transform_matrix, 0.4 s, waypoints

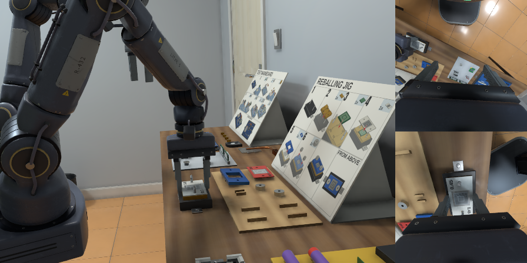R 407 -217 41, -1 0 -100, -92 39 0, 55. L 396 47 294, 0 0 -100, 0 100 0, 110. Camera -1 -1025 349, 46 87 -19, 88 -48 -6
right matrix: -0.390 -0.921 -0.005 0.407 -0.921 0.390 -0.001 -0.217 0.003 0.004 -1.000 0.041; gripper: 0.055
left matrix: -1.000 0.000 -0.002 0.396 0.000 1.000 0.001 0.047 0.002 0.001 -1.000 0.294; gripper: 0.110

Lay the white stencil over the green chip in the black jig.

right matrix: -0.390 -0.921 -0.003 0.407 -0.921 0.390 -0.001 -0.217 0.002 0.002 -1.000 0.046; gripper: 0.065
left matrix: -1.000 0.000 -0.001 0.396 0.000 1.000 0.001 0.048 0.001 0.001 -1.000 0.294
